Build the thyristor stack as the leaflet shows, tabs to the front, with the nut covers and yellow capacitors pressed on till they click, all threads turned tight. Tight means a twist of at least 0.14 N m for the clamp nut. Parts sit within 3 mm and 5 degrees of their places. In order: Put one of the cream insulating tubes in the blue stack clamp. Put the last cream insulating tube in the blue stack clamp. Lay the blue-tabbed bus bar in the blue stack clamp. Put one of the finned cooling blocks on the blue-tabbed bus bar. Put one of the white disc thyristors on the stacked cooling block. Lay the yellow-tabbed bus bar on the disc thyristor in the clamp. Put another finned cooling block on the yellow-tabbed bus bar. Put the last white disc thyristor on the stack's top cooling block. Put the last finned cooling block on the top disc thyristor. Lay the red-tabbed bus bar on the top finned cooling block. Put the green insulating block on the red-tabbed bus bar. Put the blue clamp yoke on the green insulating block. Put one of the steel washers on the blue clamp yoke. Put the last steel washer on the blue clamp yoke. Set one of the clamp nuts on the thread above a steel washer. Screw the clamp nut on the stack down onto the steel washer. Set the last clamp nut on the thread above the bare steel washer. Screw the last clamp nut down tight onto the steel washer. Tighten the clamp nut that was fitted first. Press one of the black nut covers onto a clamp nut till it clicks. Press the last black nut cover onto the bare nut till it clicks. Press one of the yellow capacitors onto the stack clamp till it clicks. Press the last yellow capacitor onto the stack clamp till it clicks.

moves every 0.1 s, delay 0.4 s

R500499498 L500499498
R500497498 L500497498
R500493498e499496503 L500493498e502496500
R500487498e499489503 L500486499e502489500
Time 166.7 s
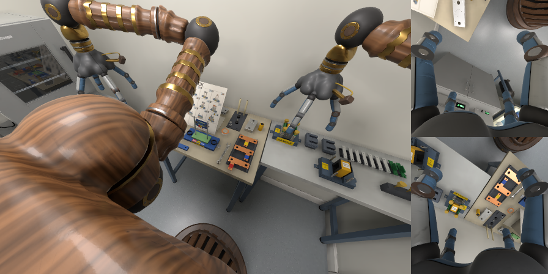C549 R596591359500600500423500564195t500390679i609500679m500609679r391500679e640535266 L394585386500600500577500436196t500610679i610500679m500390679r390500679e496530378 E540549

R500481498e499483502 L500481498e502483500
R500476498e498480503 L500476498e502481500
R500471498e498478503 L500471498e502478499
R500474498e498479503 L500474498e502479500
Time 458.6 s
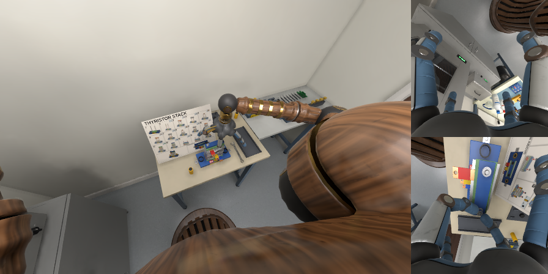C555 R523668363499600500507500600014t500483663i634500666m500517663r365500666e626595344 L370584204500600500593500538196t500610679i610500679m500390679r390500679e382520306 E478555

R500499499500451500500i502500498e496477509
R500499499500451500500
R500499499500452500500i505500496r499500499
R500499499501452500500e494479508
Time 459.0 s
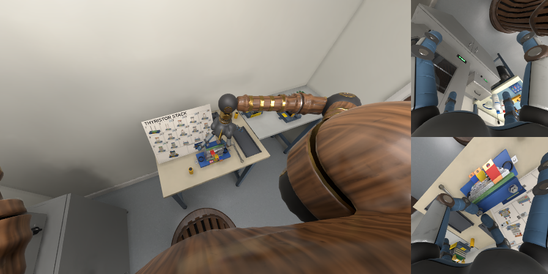C555 R523668363499600501438499578015t500483663i642500661m500518663r357500660e626585347 L370584204500600500593500538196t500610679i610500679m500390679r390500679e382520306 E478555

R500499499501451500500i503500497
R500499499500451500500
R500499499500452500500e493480507
R500500499501452499500
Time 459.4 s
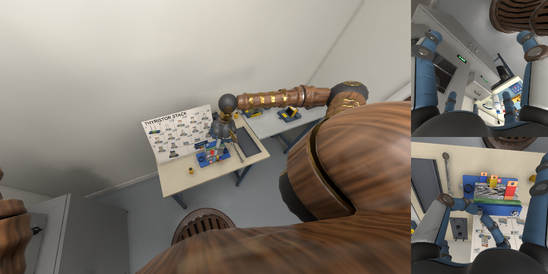C555 R523668363499600500401499516015t500483663i644500659m500518663r355500658e624575350 L370584204500600500593500538196t500610679i610500679m500390679r390500679e382520305 E478555

R500499499501451500500
R500499498500451500500
R501499499500452500500e493482505
R500499499501452500500
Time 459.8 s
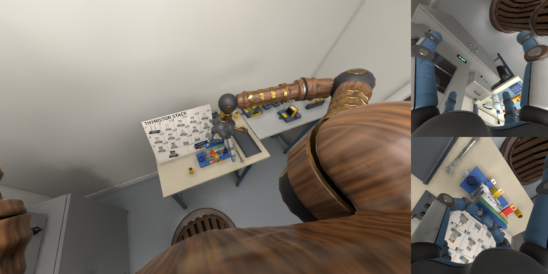C555 R523668363499600500417500445015t500483663i646500658m500518663r354500657e622566353 L370584204500600500593500538196t500610679i610500679m500390679r390500679e382520305 E478555

R500499499501451500500
R500499499500451500500e492482505
R500499499500452500500
R500499499501452500500
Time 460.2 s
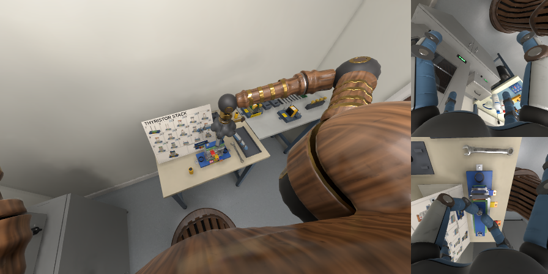C555 R523667363499600500476500403015t500483663i646500658m500518663r354500657e619558355 L370583204500600500593500538196t500610679i610500679m500390679r390500679e382519305 E478555

R500499498501451500500e491485504
R501499499501451500500
R500499499500465500500
R500499499500485500500
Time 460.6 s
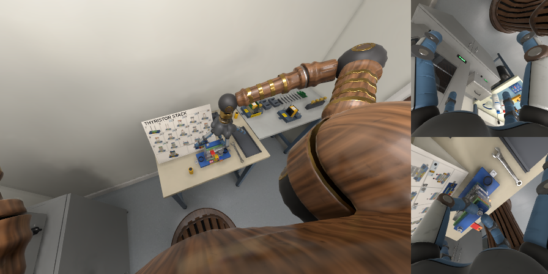C555 R523668363499600500548501412015t500483663i646500658m500518663r354500657e617551356 L370584204500600500593500538196t500610679i610500679m500390679r390500679e382520305 E478555

R500499499500497500500
hold
Rt500501500m500499500
R500500499500500499500t500505500m500495500
